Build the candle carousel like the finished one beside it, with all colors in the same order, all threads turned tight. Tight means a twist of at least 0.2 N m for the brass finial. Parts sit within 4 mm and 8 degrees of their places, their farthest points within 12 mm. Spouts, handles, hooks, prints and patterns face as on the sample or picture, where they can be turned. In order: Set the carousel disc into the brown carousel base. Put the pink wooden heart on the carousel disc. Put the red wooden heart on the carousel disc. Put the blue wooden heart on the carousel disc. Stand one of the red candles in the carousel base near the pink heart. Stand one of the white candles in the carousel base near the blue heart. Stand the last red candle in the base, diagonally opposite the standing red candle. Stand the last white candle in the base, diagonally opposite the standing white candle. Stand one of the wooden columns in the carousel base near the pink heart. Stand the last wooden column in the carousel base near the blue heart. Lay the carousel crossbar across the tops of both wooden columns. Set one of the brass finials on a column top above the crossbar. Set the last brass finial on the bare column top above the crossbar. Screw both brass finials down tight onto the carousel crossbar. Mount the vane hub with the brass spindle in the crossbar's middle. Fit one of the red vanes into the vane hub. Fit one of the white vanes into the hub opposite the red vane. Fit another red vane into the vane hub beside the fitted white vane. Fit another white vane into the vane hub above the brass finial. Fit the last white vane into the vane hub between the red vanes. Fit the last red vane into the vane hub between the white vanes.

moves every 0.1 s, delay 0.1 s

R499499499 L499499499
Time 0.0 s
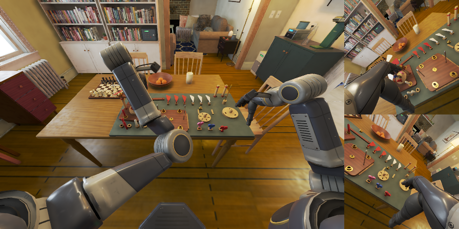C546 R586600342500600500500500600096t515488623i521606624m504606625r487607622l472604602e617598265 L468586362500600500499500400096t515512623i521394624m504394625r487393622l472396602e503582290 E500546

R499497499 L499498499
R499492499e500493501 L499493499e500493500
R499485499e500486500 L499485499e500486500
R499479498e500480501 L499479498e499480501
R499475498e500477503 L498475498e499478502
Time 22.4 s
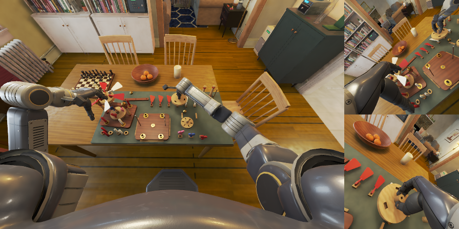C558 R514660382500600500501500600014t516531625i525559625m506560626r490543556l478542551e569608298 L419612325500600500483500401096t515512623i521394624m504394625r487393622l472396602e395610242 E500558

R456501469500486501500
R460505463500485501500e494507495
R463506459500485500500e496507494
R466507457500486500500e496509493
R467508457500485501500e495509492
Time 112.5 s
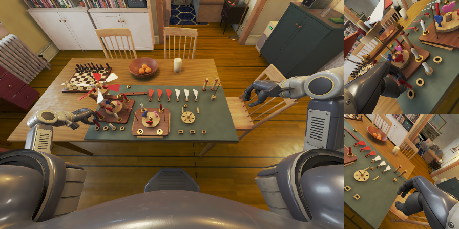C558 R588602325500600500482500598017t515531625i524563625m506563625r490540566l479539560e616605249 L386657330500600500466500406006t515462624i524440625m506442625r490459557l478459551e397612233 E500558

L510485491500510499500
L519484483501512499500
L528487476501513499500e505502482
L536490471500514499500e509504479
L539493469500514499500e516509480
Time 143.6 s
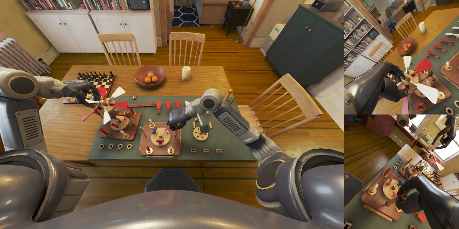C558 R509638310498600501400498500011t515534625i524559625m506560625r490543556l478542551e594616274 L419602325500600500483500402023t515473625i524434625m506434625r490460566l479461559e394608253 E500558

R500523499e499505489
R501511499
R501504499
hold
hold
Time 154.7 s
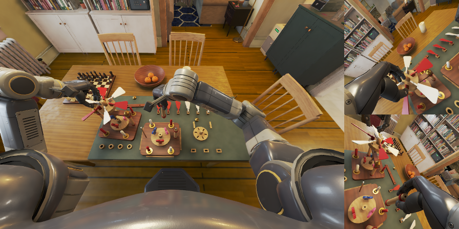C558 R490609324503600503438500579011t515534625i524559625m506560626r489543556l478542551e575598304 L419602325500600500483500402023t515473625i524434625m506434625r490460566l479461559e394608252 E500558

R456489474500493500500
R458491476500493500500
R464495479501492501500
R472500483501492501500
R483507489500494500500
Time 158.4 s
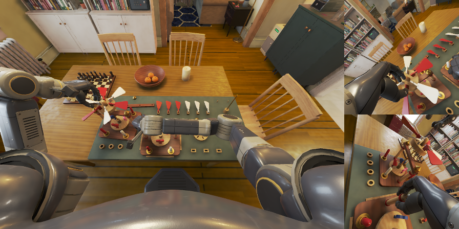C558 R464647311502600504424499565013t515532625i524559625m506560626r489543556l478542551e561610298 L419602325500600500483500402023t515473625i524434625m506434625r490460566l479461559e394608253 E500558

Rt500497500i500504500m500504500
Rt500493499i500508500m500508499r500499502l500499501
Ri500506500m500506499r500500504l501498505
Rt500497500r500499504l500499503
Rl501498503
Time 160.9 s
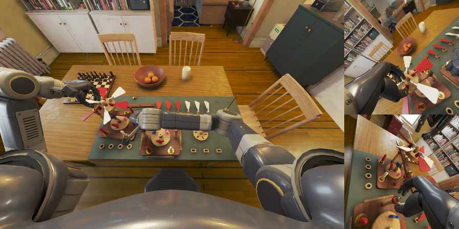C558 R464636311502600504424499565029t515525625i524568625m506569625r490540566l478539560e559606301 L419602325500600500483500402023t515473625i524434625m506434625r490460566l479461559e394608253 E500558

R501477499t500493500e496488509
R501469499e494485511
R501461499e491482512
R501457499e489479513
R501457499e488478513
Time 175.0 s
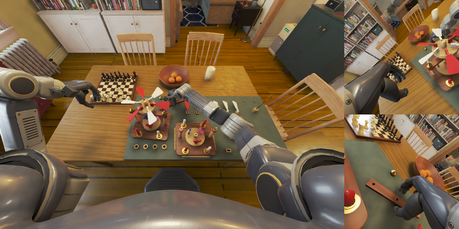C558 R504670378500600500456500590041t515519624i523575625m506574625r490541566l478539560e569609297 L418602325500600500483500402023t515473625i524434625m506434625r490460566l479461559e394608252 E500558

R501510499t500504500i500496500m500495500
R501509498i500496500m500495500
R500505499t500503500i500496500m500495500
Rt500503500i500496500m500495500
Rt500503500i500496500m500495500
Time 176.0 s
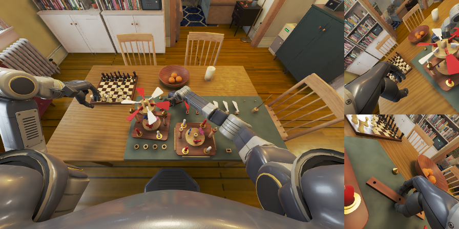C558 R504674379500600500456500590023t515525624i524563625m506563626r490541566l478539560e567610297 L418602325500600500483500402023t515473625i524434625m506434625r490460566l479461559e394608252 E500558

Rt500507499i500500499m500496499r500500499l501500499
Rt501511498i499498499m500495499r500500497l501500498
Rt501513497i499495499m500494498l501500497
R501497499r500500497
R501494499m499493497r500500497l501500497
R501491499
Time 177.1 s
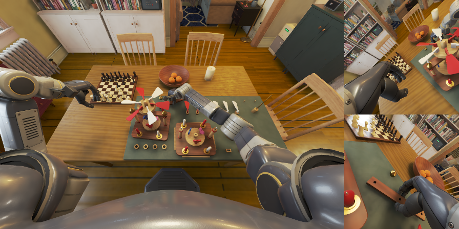C558 R504668379500600500456500590020t516527624i524562625m506562625r490540559l479539553e569610297 L418602325500600500483500402023t515473625i524434625m506434625r490460566l479461559e394608252 E500558

hold
hold
R505490496500502500500i499495498r499501499l500501499
R510480493
R519473488500503500500
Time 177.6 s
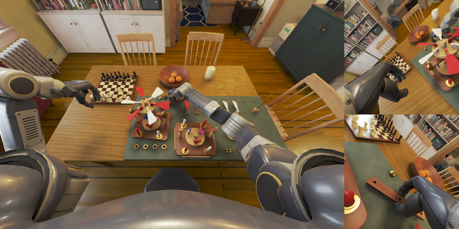C558 R505667378500600500458500591020t515527624i524562625m506562625r490541557l479540552e570609297 L418602325500600500483500402023t515473625i524434625m506434625r490460566l479461559e394608252 E500558

R528469482500503500500r500501499l500501499
R534468477500503500500e531505482
R538467475500503500500e531504480
R540468474500503500500e529503478
R540468474499503500500
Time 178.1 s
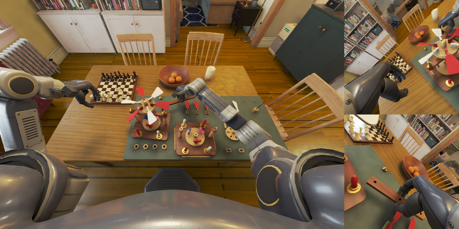C558 R520650369499600501463499593020t515527624i523562625m506562625r490542556l478542551e585612288 L418602325500600500483500402023t515473625i524434625m506434625r490460566l479461559e394608252 E500558

R540468474499503500500
R540468474499503500500
R540468474499503500500
R540468474499503499500e521496481
R540468474499503499500e521493482
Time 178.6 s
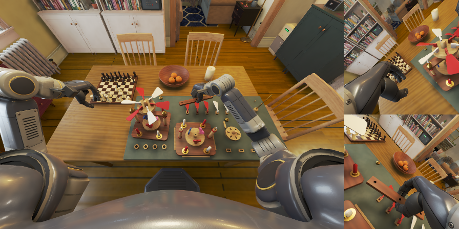C558 R541633355499600501469499595020t515527624i523562625m506562625r490542556l478542551e597613275 L418602325500600500483500402023t515473625i524434625m506434625r490460566l479461559e394608252 E500558

R540468474499503500500e520493482
R540468474500503500500e519493481
R540468475500502500500
R540468475499503500500
R539468474499503500500i500496499m500493497
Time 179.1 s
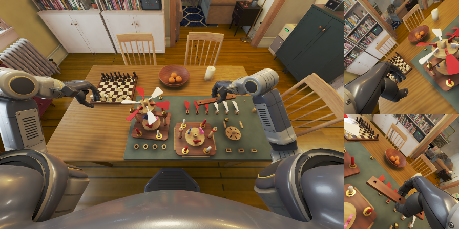C558 R563616341499600501474499597020t515527624i523562625m506562625r490542556l478542551e607610264 L418602325500600500483500402023t515473625i524434625m506434625r490460566l479461559e394608253 E500558

R538469474499503500500
R537472476499503500500
R534478479500503500500e513489483
R528486482500503500500
R518497487
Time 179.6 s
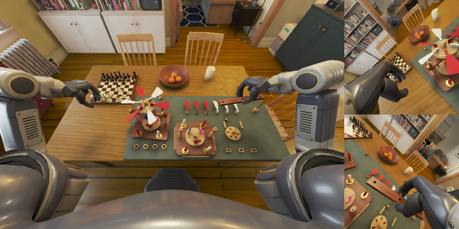C558 R583601329499600501480499598020t515527624i524562625m507562625r490542556l478542551e615605255 L418602325500600500483500402023t515473625i524434625m506434625r490460566l479461559e394608253 E500558

R510505493499502500500
R504506497
hold
hold
hold
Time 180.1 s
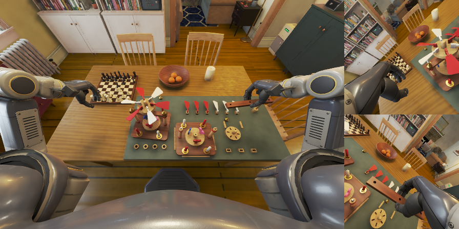C558 R588602325499600500483500599020t515527624i524562625m507562625r490542556l478542551e615606251 L418602325500600500483500402023t515473625i524434625m506434625r490460566l479461559e394608253 E500558

B497498500
B486492500
B472484501
R503498494501500500500 B461478501
B455474500
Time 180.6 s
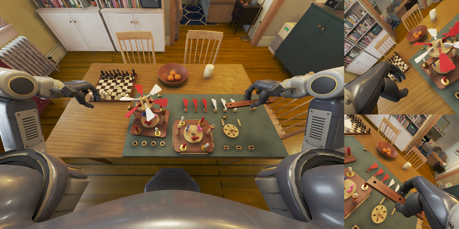C559 R588602324500600499483501599020t515527624i524562625m507562625r490542556l478542551e615606250 L419603324500600499483499402023t515473625i524434625m506434625r490460566l479461559e394608252 E500558

B453474500
B458477500
B469482501
B483490500
hold
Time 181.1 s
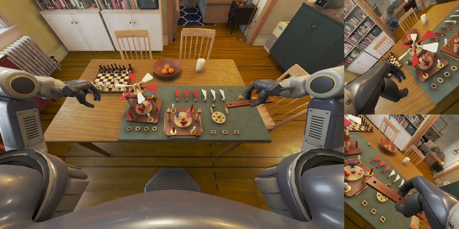C558 R588601326499600500483499599020t515527624i524562625m507562625r490542556l478542551e613606254 L418601326499600500483500402023t515473625i524434625m506434625r490460566l479461559e392608256 E500558

hold
hold
hold
hold
Rt500511498m499492497
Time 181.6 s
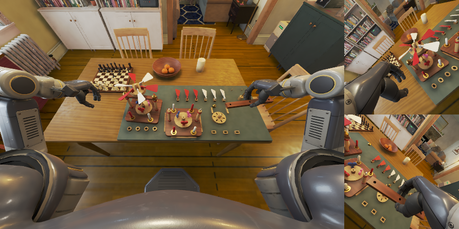C558 R588602325500600500483500599020t515527624i524562625m507562625r490542556l478542551e615606250 L418602325500600499483499402023t515473625i524434625m506434625r490460566l479461559e394608252 E500558

hold
hold
hold
hold
R493496500500501500500
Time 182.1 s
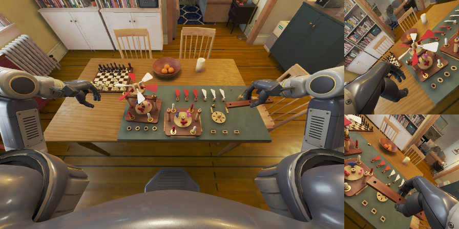C558 R588602325500600500483500599020t515527625i524562625m506561625r490542556l478542551e615606251 L418602325500600500483499402023t515473625i524434625m506434625r490460566l479461559e394608252 E500558

R484493502
R473498505501502500500
R463507508501503500500
R457513509
R455516509501502501500e488505521
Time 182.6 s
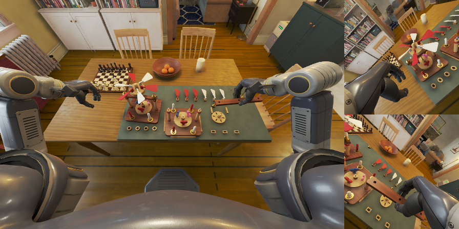C558 R575602329500600501486499599020t515527625i524562625m506561625r490542556l478542551e614605258 L418602325500600500483500402023t515473625i524434625m506434625r490460566l479461559e394608253 E500558

R454517509501503501500e487504523
R454518509e485505525
R455518510501502500500e482505526
R455518510501503500500e480504527
R455518509e478503526
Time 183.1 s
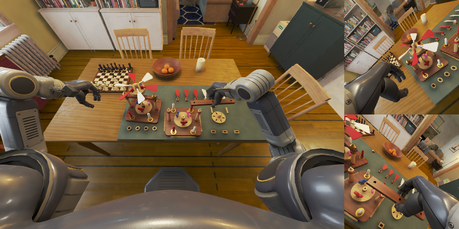C558 R550612334499600502491498600020t515527625i524562625m506561625r490542556l478542551e606608271 L418602325500600500483500402023t515473625i524434625m506434625r490460566l479461559e394608253 E500558

R455519509501502501500e477503525
R457519509501503501500
R461520508
R468520506501502500500
R477519504501502501500
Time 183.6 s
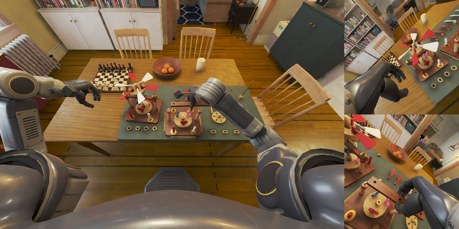C558 R526623340499600502495498600020t515527625i524562625m506561625r490542556l478542551e593610284 L418602325500600500483500402023t515473625i524434625m506434625r490460566l479461559e394608252 E500558

R487516502501502501500
R494513500
R498507499
R501502499
hold
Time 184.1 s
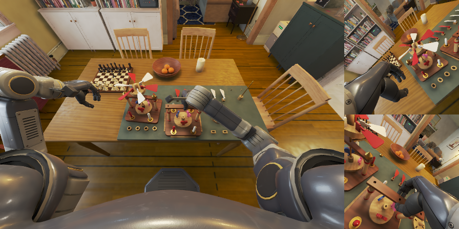C558 R521630341498600503497497600020t515527625i524562625m506561625r490542556l478542551e588613284 L418602325500600500483500402023t515473625i524434625m506434625r490460566l479461559e394608252 E500558

hold
R502503499499501499500
R503506500499501498500e501498502
R502506500e502498501
R501504500
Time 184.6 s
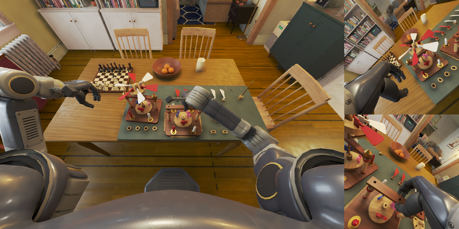C558 R522632341500600502498498600020t515527625i524562625m506561625r490542556l478542551e588613284 L418602325500600500483500402023t515473625i524434625m506434625r490460566l479461559e394608252 E500558

R500503499
R501502499
R501501499
hold
hold
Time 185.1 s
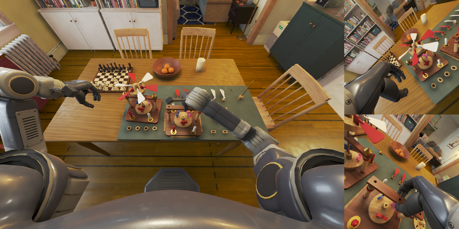C558 R521634341500600502498498600020t515527625i524562625m506561625r490542556l478542551e589613284 L418602325500600500483500402023t515473625i524434625m506434625r490460566l479461559e394608252 E500558

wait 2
R502499499
R503499499
R503500499
R502500499
R500500499
R497500499
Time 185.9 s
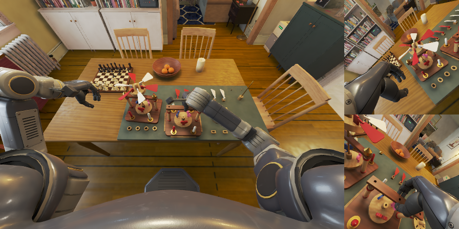C558 R522634341500600502498498600020t516527625i524562625m506561625r490542556l478542551e589613283 L418602325500600500483500402023t515473625i524434625m506434625r490460566l479461559e394608252 E500558

hold
hold
R501499500
R502499501
R502499501
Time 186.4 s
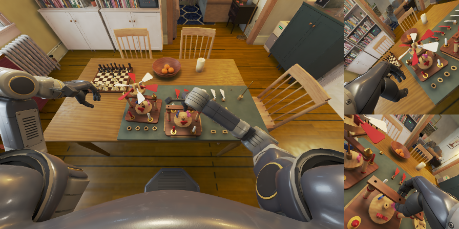C558 R521634341500600502498498600020t515527625i524562625m506561625r490542556l478542551e588613284 L418602325500600500483500402023t515473625i524434625m506434625r490460566l479461559e394608253 E500558

hold
R501500497
R501500494500500499500
hold
hold
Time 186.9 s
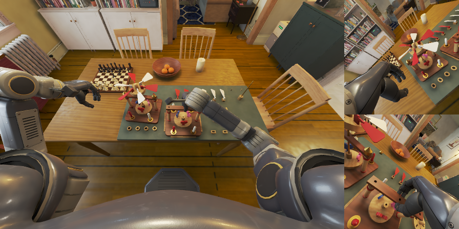C558 R522634341501600502498498600020t515527625i524562625m506561625r490542556l478542551e589613284 L418602325500600500483500402023t515473625i524434625m506434625r490460566l479461559e394608252 E500558

R500500500
R500500501500500499500
hold
hold
Rt500512497i500497500m500492496
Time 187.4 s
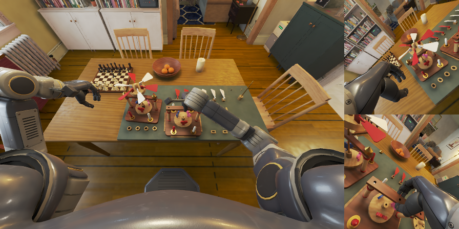C558 R521634341502600502498498600020t515527625i524562625m506561625r490542556l478542551e588613284 L418602325500600500483500402023t515473625i524434625m506434625r490460566l479461559e394608252 E500558

hold
hold
R502500499
hold
R500500499500500499500
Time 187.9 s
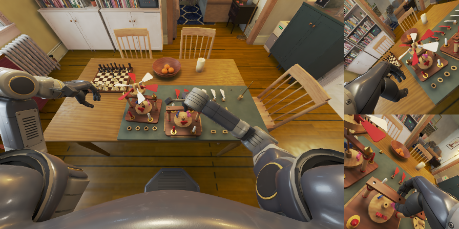C558 R522634341502600502498498600020t515527625i524562626m507561625r490542556l478542551e588613284 L418602325500600500483500402023t515473625i524434625m506434625r490460566l479461559e394608252 E500558

R499500500
hold
R501499500
R501499499
R501499497
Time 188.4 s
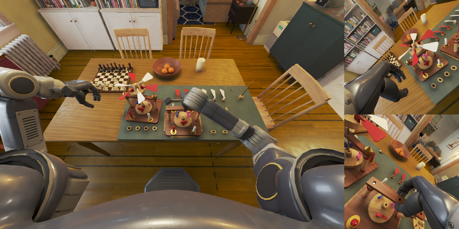C558 R521634341503600502498498600020t515527625i524562626m507561625r490542556l478542551e588613285 L418602325500600500483500402023t515473625i524434625m506434625r490460566l479461559e394608253 E500558

R501501498
R501502499500500499500
R501501500
hold
hold
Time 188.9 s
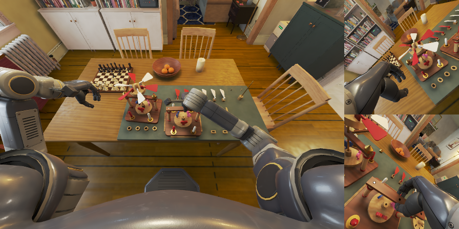C558 R521635341504600502498498600020t515527625i524562626m507561625r490542556l478542551e588613285 L418602325500600500483500402023t515473625i524434625m506434625r490460566l479461559e394608252 E500558

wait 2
R502500499
R503500499500500501500
R501500499
R499499499
R499499500
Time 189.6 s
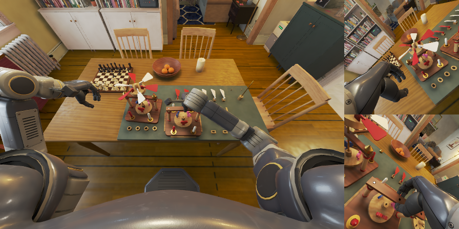C558 R521635341503600502498498600020t515527625i524562626m507561625r490542556l478542551e588613284 L418602325500600500483500402023t515473625i524434625m506434625r490460566l479461559e394608252 E500558

R501500501
R502500499t501512497i499497499m499493497
R502500497
R501500498500500501500
R502500500500500502500
